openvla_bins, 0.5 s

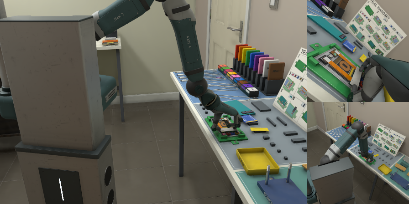R 285 112 1164, 10 91 40, 99 -12 4, 29, tips 16 16 107, 16 77 107, 6 43 74. Base. Camera 573, -3 -92 -38

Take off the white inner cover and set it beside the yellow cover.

129 126 127 128 128 129 75 128 128 128 128 128 128 128 128 128 128 128 128
